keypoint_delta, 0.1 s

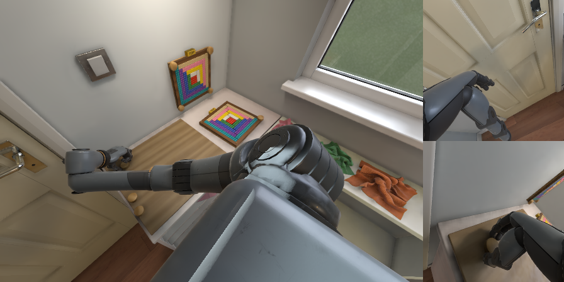R -397 612 367, 1 100 0, 23 0 97, 40, tips 17 18 123, 26 75 125, 6 75 125, -13 40 66. L -643 404 -155, 0 100 0, 77 0 -64, 96, tips 17 13 122, 29 -106 123, 6 -107 125, -18 -107 121. Base. Head -50 51. Camera 640, 0 78 63, 100 0 0

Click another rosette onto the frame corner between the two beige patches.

R501501500502501508498501492t500504500i500495500m500495500r500500500 L500500500 B500500500 E501500
